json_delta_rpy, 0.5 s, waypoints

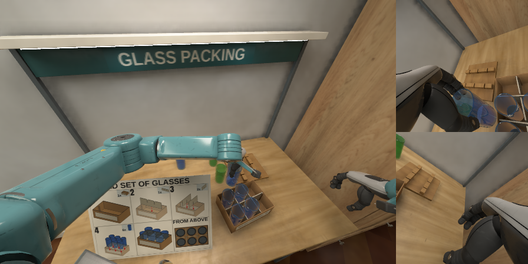R 466 -373 228, 0 0 -100, 98 17 0, 58, tips 15 10 124, 22 84 126, 4 83 125. L 479 -19 224, 0 0 -100, -97 24 0, 48, tips 15 -14 125, 21 -77 125, 4 -77 125. Base. Camera 109 24 684, 75 22 -63, 28 -96 0

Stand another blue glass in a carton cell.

{"right": {"position": {"x": -0.1, "y": 0.0, "z": 0.0}, "rotation": {"roll": 0.1, "pitch": 0.0, "yaw": 0.0}, "thumb": {"thumb_x": 0.0, "thumb_y": -0.2, "thumb_z": 0.0}, "index": {"index_x": -0.1, "index_y": 0.5, "index_z": 0.0}, "middle": {"middle_x": 0.0, "middle_y": 0.2, "middle_z": 0.0}}, "left": {"position": {"x": -17.0, "y": -135.6, "z": -12.9}, "rotation": {"roll": -0.2, "pitch": -0.2, "yaw": 2.8}, "grip": 0.35, "thumb": {"thumb_x": 1.2, "thumb_y": -13.6, "thumb_z": -2.4}, "index": {"index_x": -0.3, "index_y": 8.0, "index_z": -1.1}, "middle": {"middle_x": 0.2, "middle_y": 5.5, "middle_z": -1.1}}, "base": {"forward": 0.1, "left": -0.1, "turn_left": 0.0}}
